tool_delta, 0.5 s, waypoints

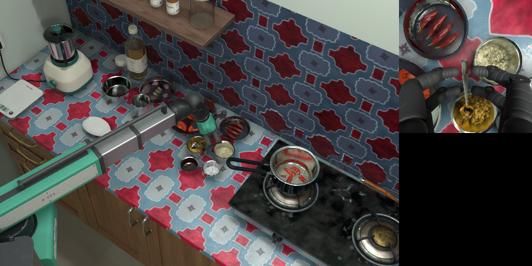R 59 1636 1305, 32 94 6, 19 0 -98, 17, tips 18 -16 131, 18 16 131, -18 16 130, -18 -16 131. Camera 2481, 0 78 63, 100 0 0

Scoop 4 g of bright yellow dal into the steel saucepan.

R501500497500500500499t500500500i500500500m500500500r500500500
